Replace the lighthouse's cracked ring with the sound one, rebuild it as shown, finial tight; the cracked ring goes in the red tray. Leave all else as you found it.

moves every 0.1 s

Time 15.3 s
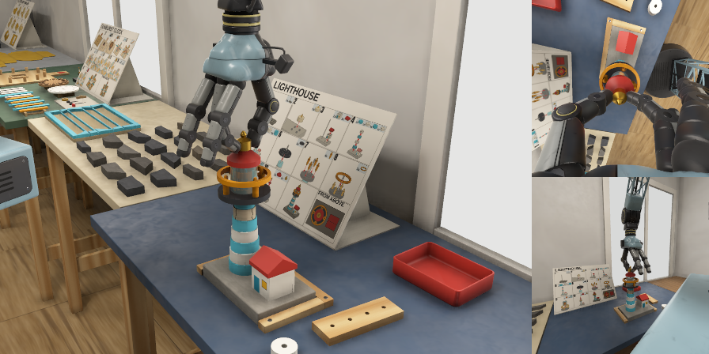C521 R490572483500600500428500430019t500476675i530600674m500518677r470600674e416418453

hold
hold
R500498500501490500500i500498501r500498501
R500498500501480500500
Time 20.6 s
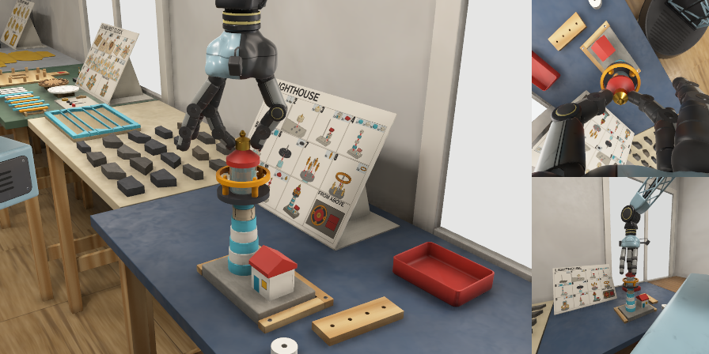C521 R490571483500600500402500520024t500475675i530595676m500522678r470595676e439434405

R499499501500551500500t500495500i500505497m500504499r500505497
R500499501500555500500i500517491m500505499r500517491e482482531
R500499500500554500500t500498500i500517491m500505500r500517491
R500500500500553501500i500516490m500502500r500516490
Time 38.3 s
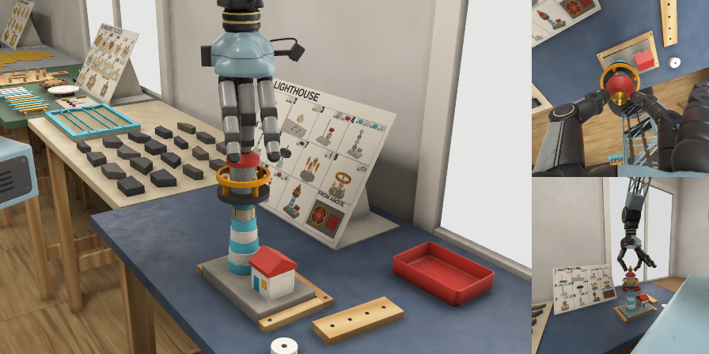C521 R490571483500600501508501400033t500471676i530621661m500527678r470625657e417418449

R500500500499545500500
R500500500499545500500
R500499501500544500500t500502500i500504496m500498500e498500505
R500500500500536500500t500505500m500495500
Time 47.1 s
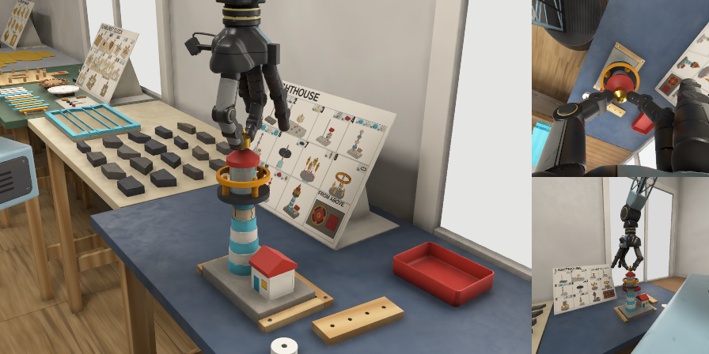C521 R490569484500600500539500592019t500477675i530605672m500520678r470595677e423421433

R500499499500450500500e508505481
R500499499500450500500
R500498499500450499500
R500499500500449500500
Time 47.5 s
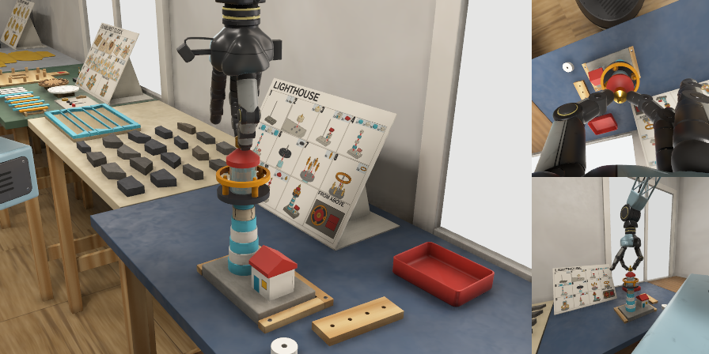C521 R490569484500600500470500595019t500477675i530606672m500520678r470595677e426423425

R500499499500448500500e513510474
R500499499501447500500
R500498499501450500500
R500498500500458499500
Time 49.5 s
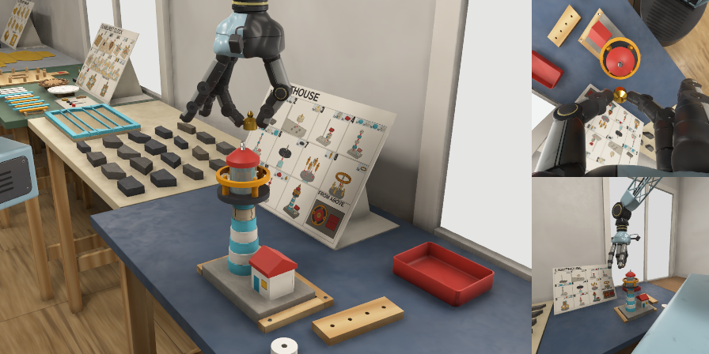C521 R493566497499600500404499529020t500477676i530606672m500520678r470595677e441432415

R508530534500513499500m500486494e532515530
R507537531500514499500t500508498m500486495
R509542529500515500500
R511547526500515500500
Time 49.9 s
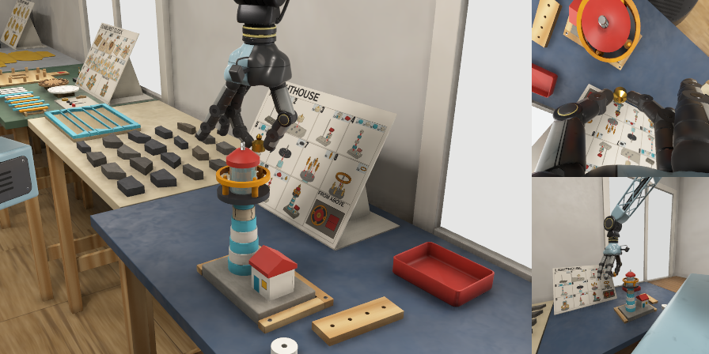C521 R497582510499600500412499547021t500476676i530606672m500520678r470595677e455440428

R512549524500515499500m500487495
R512550520500515499500t500508497e531528531
R513551518501515499500e530530529
R514552515501515499500e527531529
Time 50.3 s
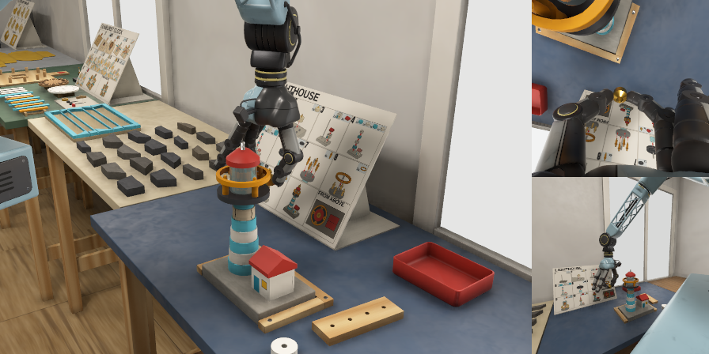C521 R502603518499600500424499565020t500476676i530606672m500520678r470595677e468452441

R516552513501516499500e524531529
R514551510500514499500e523532527
R513549507500512499500
R509543504500508499500
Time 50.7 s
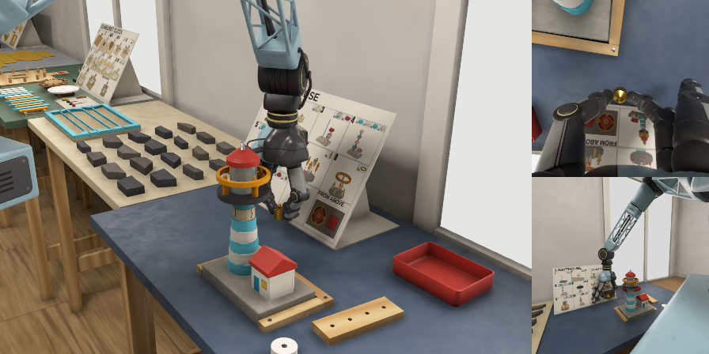C521 R507624522499600499438500578020t500476676i530606672m500520678r470595677e478465452

R504536502
R502527500501501499500
R500518500m500488496
R500510499t500504499i500501499m500494498
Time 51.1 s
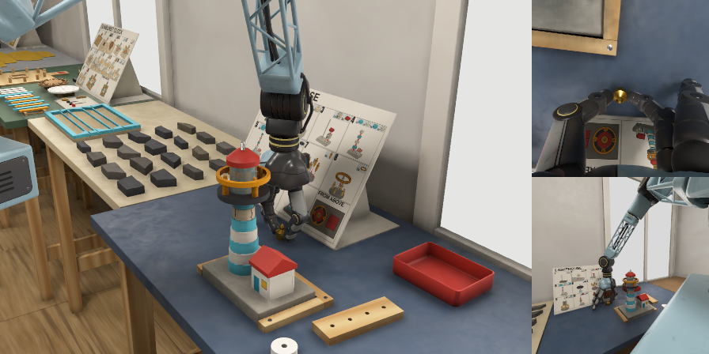C521 R508634523499600500439500579021t500476676i530606672m500520678r470595677e482473457

R500504500t500499500i500501500m500499500
Ri500501500m500501500
R500500500t500499500
Rt500499500m500501500
Rt500498500
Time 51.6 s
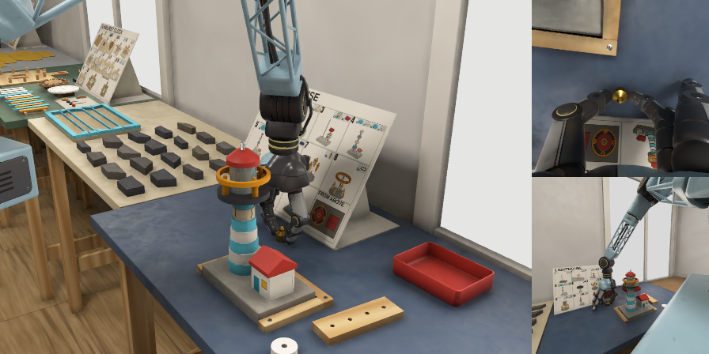C521 R508634523500600500439500579024t500475676i530605672m500522679r470595677e483473458

Rt500494500i500503498m500505500r500504498
Rt500492500i500508495m500509500r500516491
Ri500514490r500522487
Ri500510492r500521486
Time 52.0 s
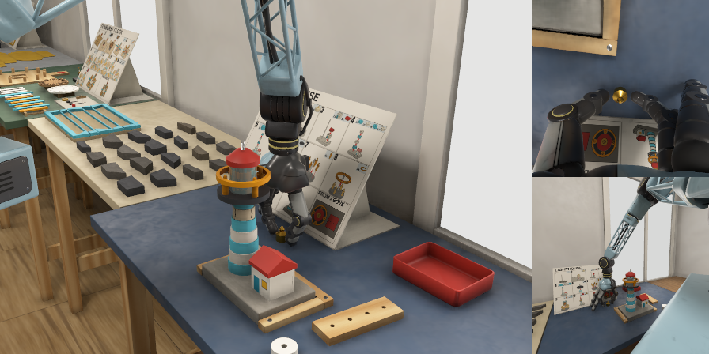C521 R508634523500600500439500579039t500468676i530612667m500530679r470609669e483473458

Ri500508494r500514490
R500495500i500508493r500508493
R500488500i500507494r500505496
R500482500
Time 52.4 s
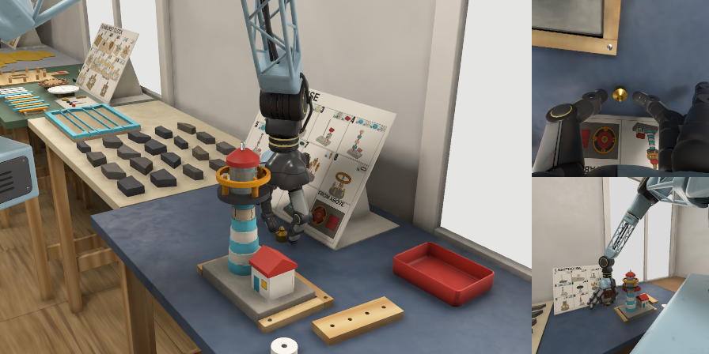C521 R508632523500600500439500579042t500466676i530622659m500532679r470623658e482472457

R500482499
R500487500e497493493
Re499498496
hold
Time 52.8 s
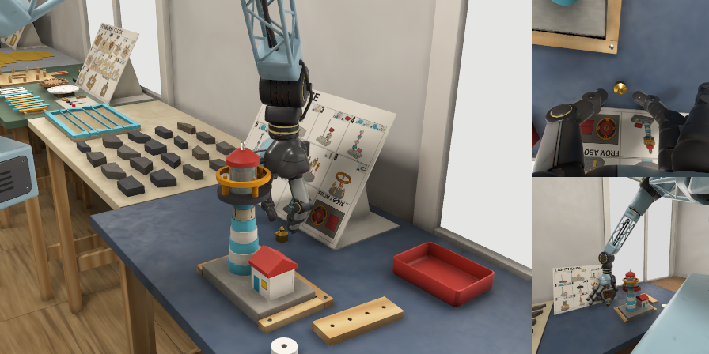C521 R508627523500600500439500579042t500466676i530624657m500532679r470625657e480469455

R500500500
hold
hold
Rt500499500m500501500
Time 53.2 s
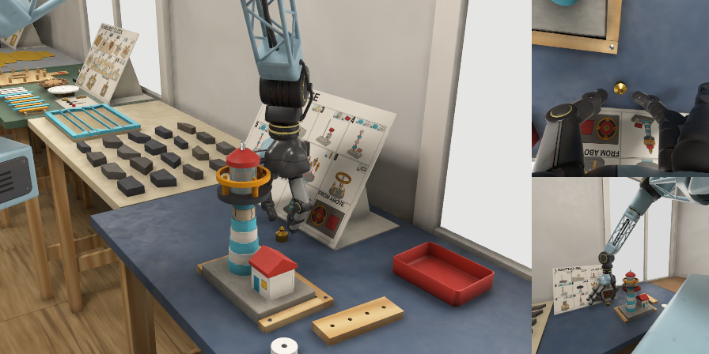C521 R508627523500600500439500579042t500466676i530624657m500532679r470625657e480469455

Rt500490503i500495504m500510502r500495504
Rt500470506i500484512m500528504r500484512
Rt500452502i500474517m500547502r500477516
Rt500455497i500473515m500546497r500473515
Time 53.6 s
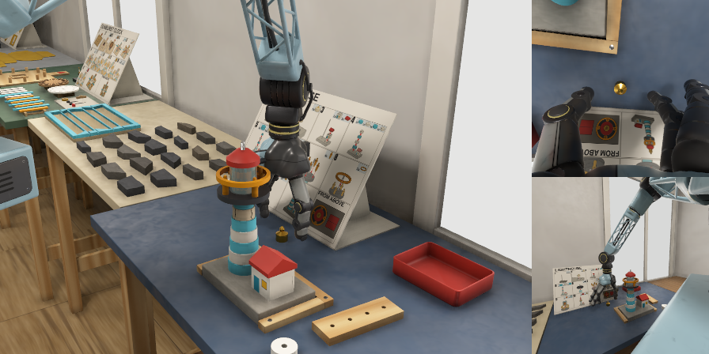C521 R508627523500600500439500579114t500432682i530604671m500569683r470606671e480469455

Ri500481509m500530495r500480510
Rt500484496i500491504m500514496
Rt500489497
Rt500494498
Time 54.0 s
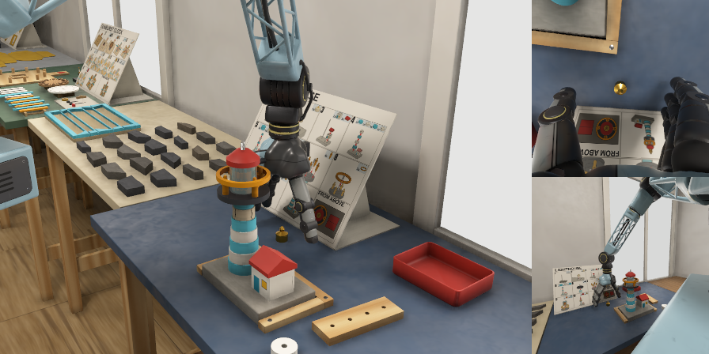C521 R508627523500600500439500579152t500408677i530591678m500590678r470591678e480469455

R500498499t500500499i500496501m500499500r500497501
R500492497500502500500t500505499i500493500m500495499r500494500
R501484494500505500500t500508500i500490500m500492500r500491500
R502471489500509500500t500509500i500490500m500490500r500490500
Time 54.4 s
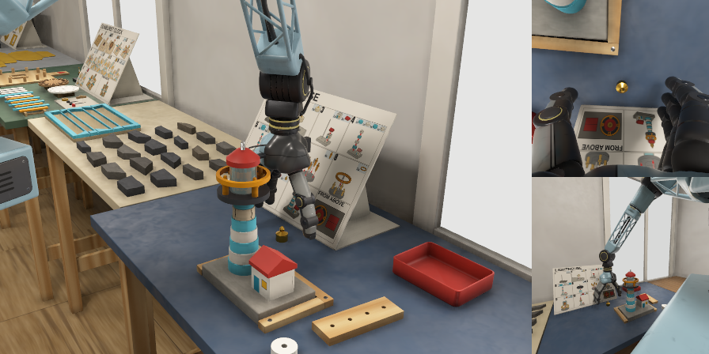C521 R508623521500600500443500582145t500415676i530581678m500583678r470582678e479466454

R504461484500513500500t500510500i500490500m500490500r500490500
R504455479501515500500t500509500i500490500m500490500r500490500e478469474
R504453475501516501500t500507500i500490500m500490500r500490500e476469471
R504453472500516501500t500506500i500490500m500490500r500490500e474469471
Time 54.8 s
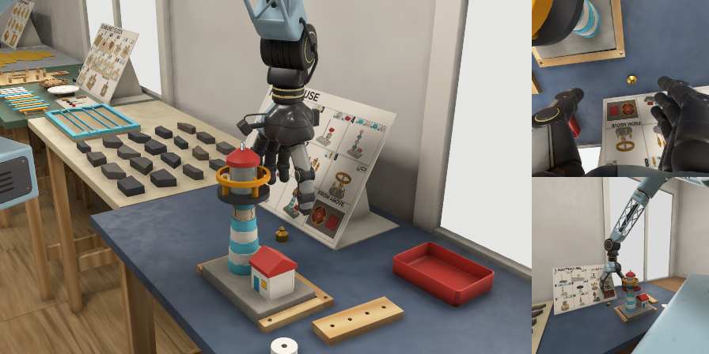C521 R510604512500600501462499592121t500425677i530569678m500570678r470569679e470454444

R503454470500516501500t500506499i500495500m500496500r500496500
R500456469500516501500t500507499i500495500m500496500r500496500
R499456467500516501500t500508499m500496500r500496500
R494457466500516501500t500499500m500498500r500498500
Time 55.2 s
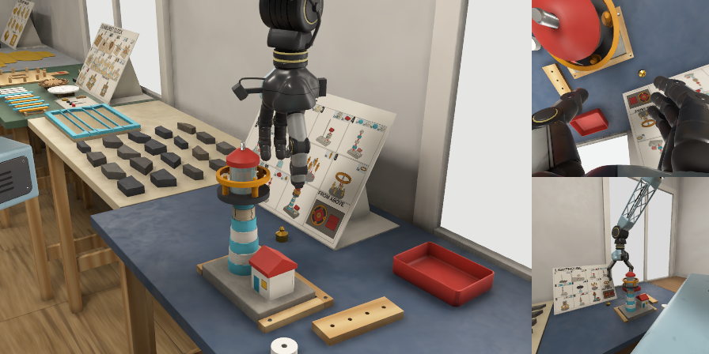C521 R510586499500600502483498599108t500433676i530563678m500564678r470564678e456441434

R490459466500517501500t500498500
R481463466501517501500t500501500m500499500r500499500
R474467470501516501500t500502500m500500499r500500499
R465475477500515501500t500505500i500498500m500498500r500498500
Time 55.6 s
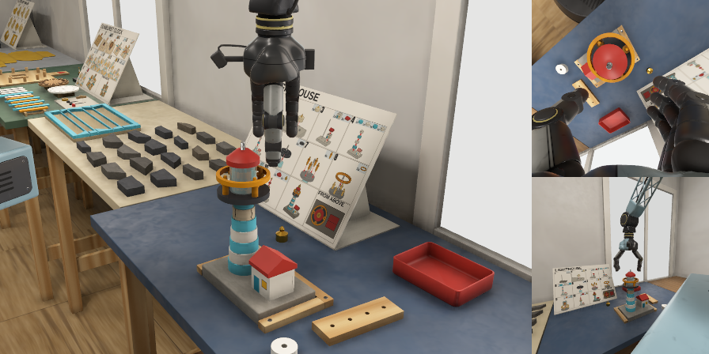C521 R501572486501600503507497600108t500432676i530562678m500563678r470563678e437428429

R463483485500513501500t500503500i500500499m500499500r500499500
R469491493500510501500t500503500i500499500m500499500r500499500
R479495496500506501500t500501500i500501500
R490499499500503501500
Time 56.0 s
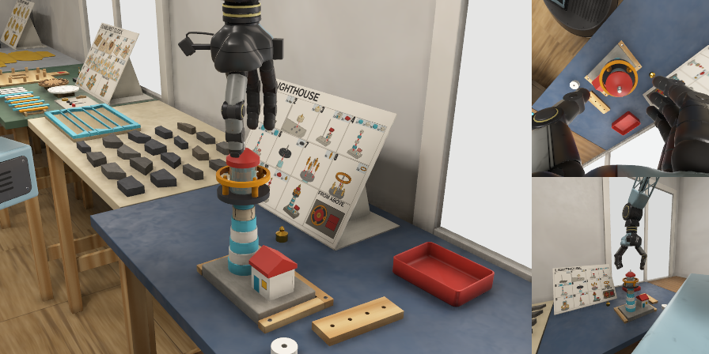C521 R490568483501600503519497598104t500435676i530562678m500562678r470562678e422420431

Rr500501500
hold
hold
R500507500e508504497
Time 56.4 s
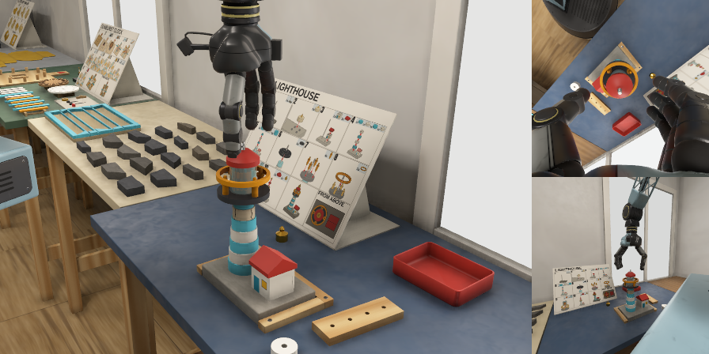C521 R490568483501600503520497598104t500435676i530562678m500562678r470563678e422420431

R500515500e514506497
R500527500e522510498
R499534500e527513501
R498539500e531515503
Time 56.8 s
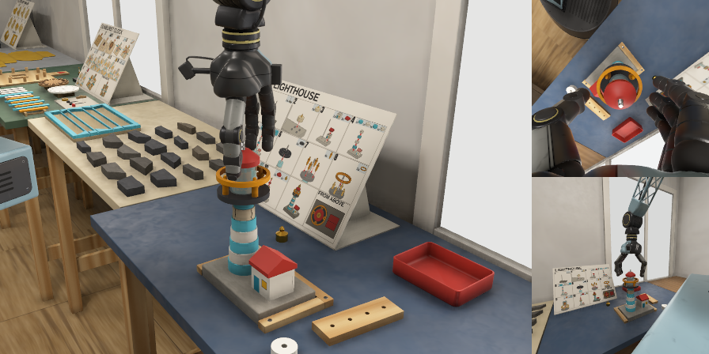C521 R489580483500600503520497598104t500435676i530562678m500562678r470563678e430424430

R499538500e530515505
R500531500e525513506
R500524500e518510506
R499517500e512507505
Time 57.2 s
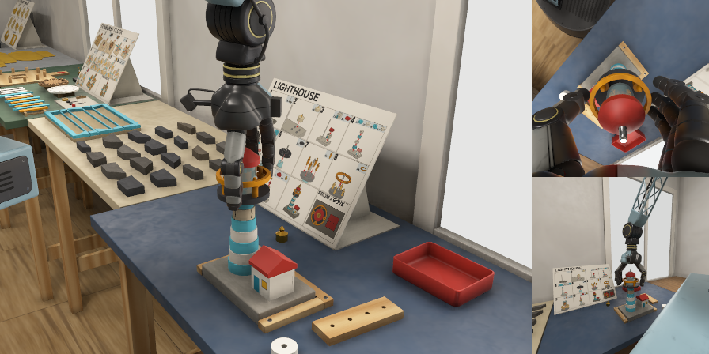C521 R490592483500600503520497598104t500435676i530562678m500562678r470563678e441429432

R499513500e509506504
Re504503503
R500502499
hold
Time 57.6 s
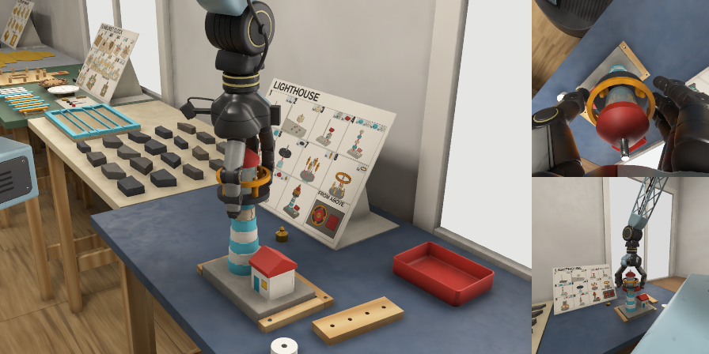C521 R489594483501600503519497598104t500435676i530562678m500562678r470563678e443431433

R500500500t500502500i500498500m500498500r500498500
Rt500506500i500495500m500495500r500495500
Rt500509500i500491500m500491500r500492500
Rt500511500i500489500m500489500r500490500
Ri500495500m500495500r500495500
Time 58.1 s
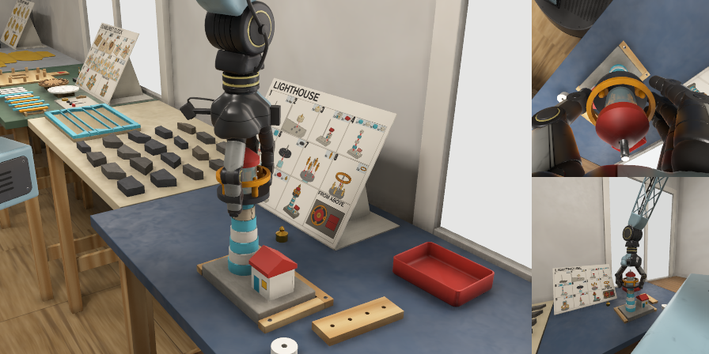C521 R489594483501600503519497598089t500442676i530554678m500555678r470555678e443431433

Rt500495500i500495500m500501500r500495500
Rt500501500m500497500
Rt500514499i500491499m500490499r500491499
Rt500528497i500486499m500483499r500486499
Rt500531495i500486498m500481498r500486498
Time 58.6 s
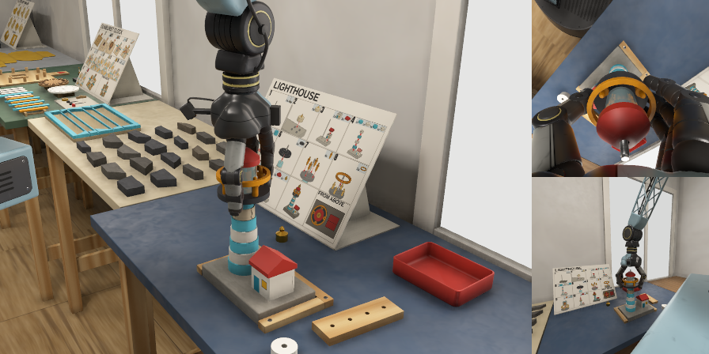C521 R489595483501600503519497598086t500445676i530546677m500555678r470546678e443431433

R500499500t500530495i500484498m500475498r500484498
R500494500t500527496i500486499m500477498r500487499
R500489500t500523497i500489499m500480499r500489499
R500487500t500520498i500491499m500483499r500491499
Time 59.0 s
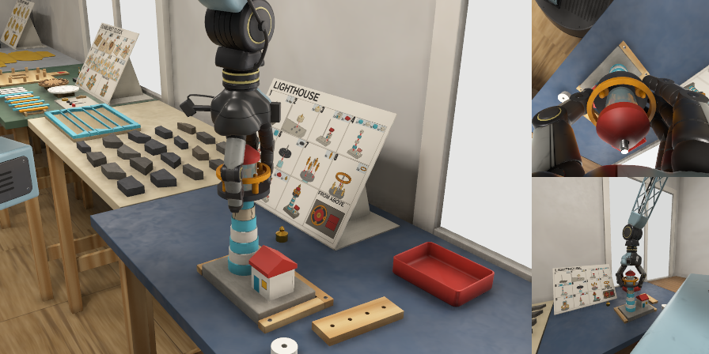C521 R489592483501600503519497598085t500445676i530545678m500554678r470546678e441430433

R500489500t500518498i500492499m500484499r500492499
R500493500t500516498i500493499m500483499r500493499
Rt500516499
R500499500t500516499m500484499r500494499
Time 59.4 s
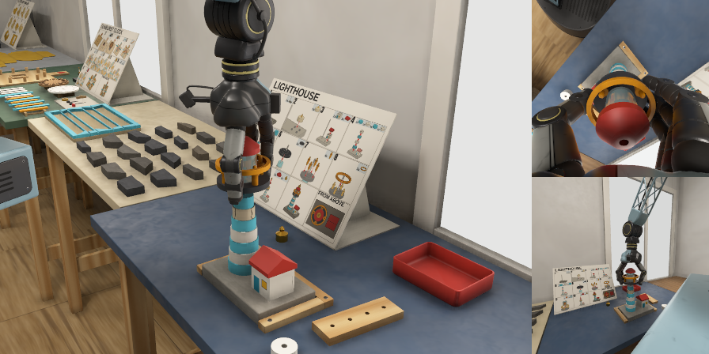C521 R489589483501600503519497598086t500444676i530544678m500554678r470545678e439429432

Rt500516499i500494500m500485499r500494500
hold
hold
R500495500
R500489500
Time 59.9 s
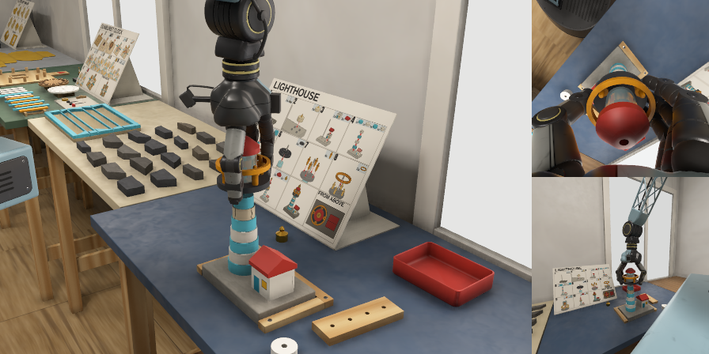C521 R489589483501600503519497598086t500444676i530544678m500554678r470545678e439428432

R500481500
R499475500
R500471500
R500470500
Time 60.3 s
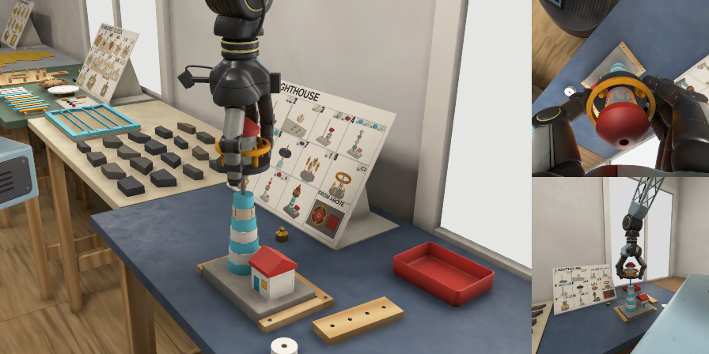C521 R489580483501600503520497598086t500444676i530544678m500554678r470545678e431424431

R501471500
R500471500e479491498
R503473498e482493497
R508475496500499500500e487495496
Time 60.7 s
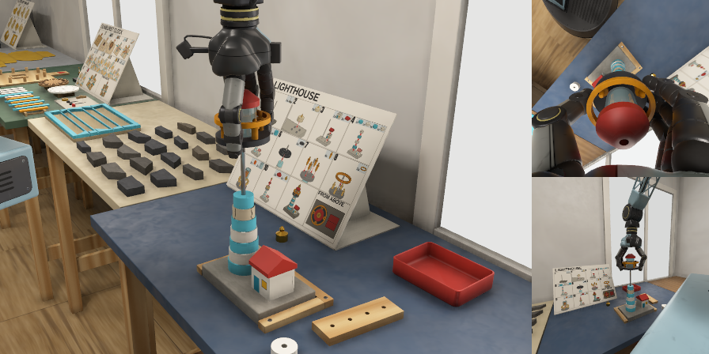C521 R490568483501600503520497598086t500444676i530544678m500554678r470545678e422420430

R518485491500497500500i500494499e500501493
R528497485500495501500
R533508481500494501500
R532515481500494500500
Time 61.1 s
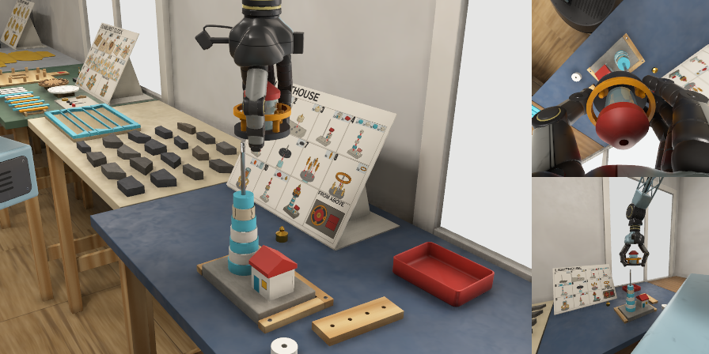C521 R500565478500600503513497599086t500444676i530544678m500554678r470545678e426422426

R530522483500494499500
R530530483499493499500
R532538481499492500500
R532543481500491499500e543531483
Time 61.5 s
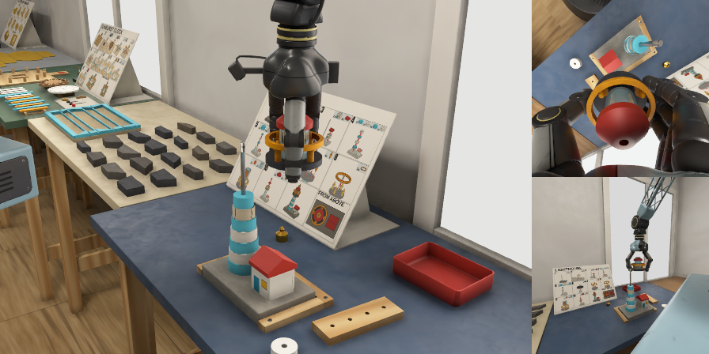C521 R512577470499600503504497600086t500444676i530544678m500554678r470545678e441431420

R532544482500491499500e542533483
R531545482500492499500e540535486
R532545483500492499500e537536488
R531545482500491498500e535537488
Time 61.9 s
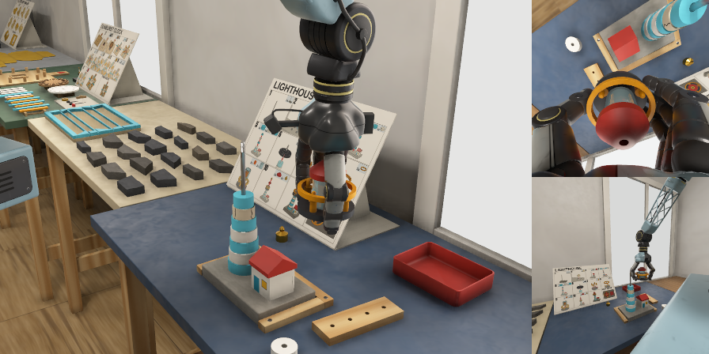C521 R525595463498600503491497600086t500444676i530544678m500554678r470545678e458446413

R532544482500491498500
R533544483500492499500
R531540485500493499500
R527534487500494499500
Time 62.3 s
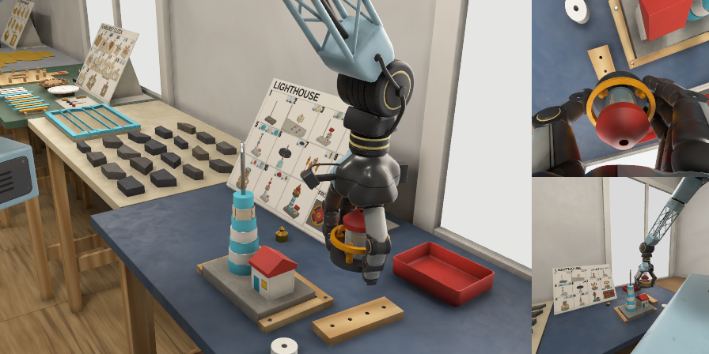C521 R538613456498600503480496598086t500444676i530544678m500554678r470545678e471462408

R520525490500495498500
R514517494
R508509497
hold
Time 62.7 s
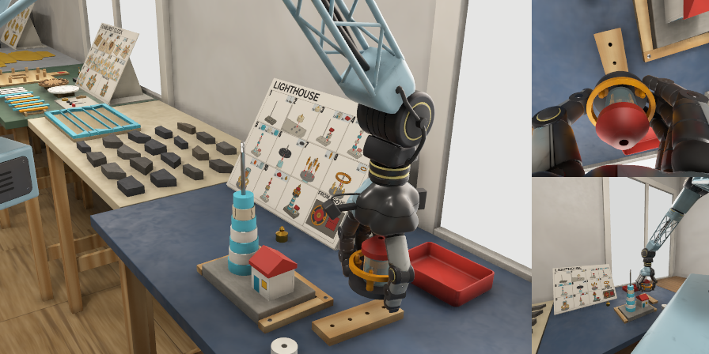C521 R545621453499600503475497597086t500444676i530544678m500554678r470545678e477470407

hold
hold
R500500500
R500505500
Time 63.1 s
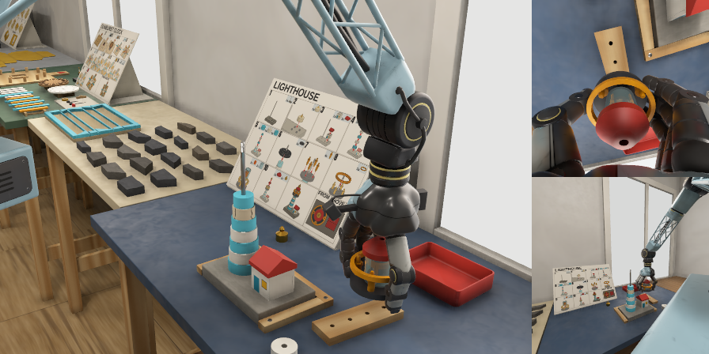C521 R545621453500600503476497597086t500444676i530544678m500554678r470545678e477470407

R500511501
R500517502500499501500
R500520502
R499520500
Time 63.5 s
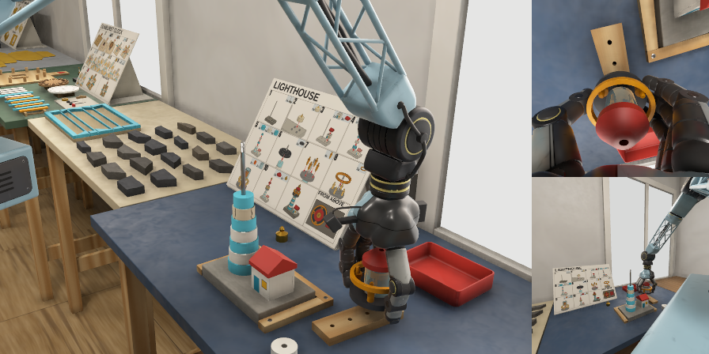C521 R545628453498600503475497597086t500444676i530544678m500554678r470545678e480475408

R499516500e506512498
R499512500e505510497
R500509500t500512499i500495499m500489499r500496499e503506499
Rt500504500i500498500m500496500r500499500e502503501
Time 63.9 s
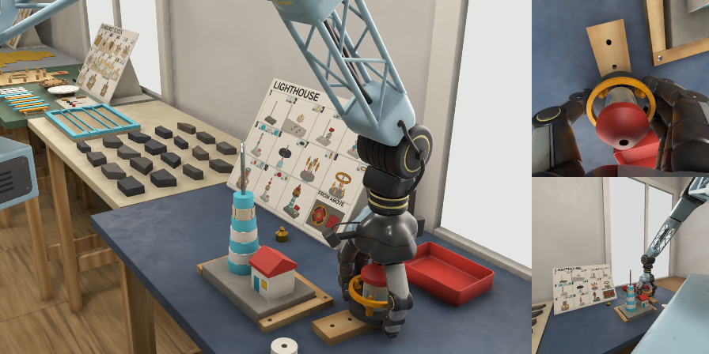C521 R545633453499600503475497597086t500444676i530544678m500554678r470545678e482479407

R500502501t500499500i500501500m500501500r500501500
R500500500
Ri500501500m500501500r500501500
Rt500499500i500501500m500501500r500501500
Rt500497500i500503500m500503500r500503500
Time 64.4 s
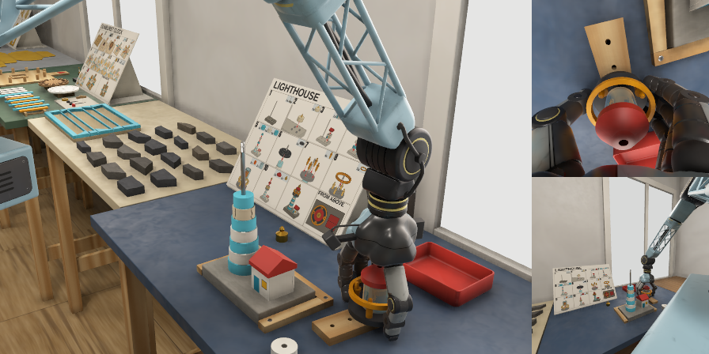C521 R545634453499600503475497597091t500442676i530546678m500556678r470547678e482479407

Rt500493500i500510500m500507500r500510500
Rt500491500i500515500m500508500r500515500
Rt500495500m500505500r500511500
Rt500499500m500501500
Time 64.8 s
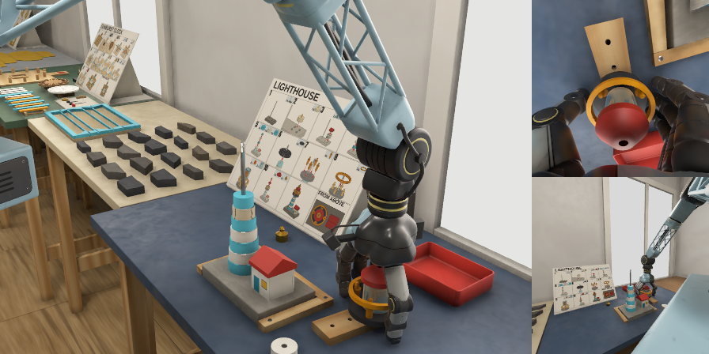C521 R545634453499600503475497597105t500435676i530560678m500563678r470560678e482479407

R500499500m500499500
R500495500t500501500m500498500
R500489500t500501500
R499482500m500499500
